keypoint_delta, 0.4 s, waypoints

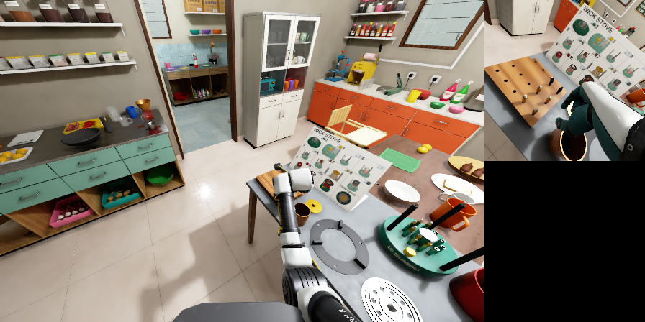R 244 600 495, -10 99 7, 66 2 75, 11, tips 15 29 124, 15 65 125, 6 44 74, -10 40 66, -21 39 59. Base. Head -1 39. Camera 727, 0 64 77, 100 0 0

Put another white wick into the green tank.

R449520565490497512480496509t501500500i500499500m500500500r500500500l500500499 B500500500
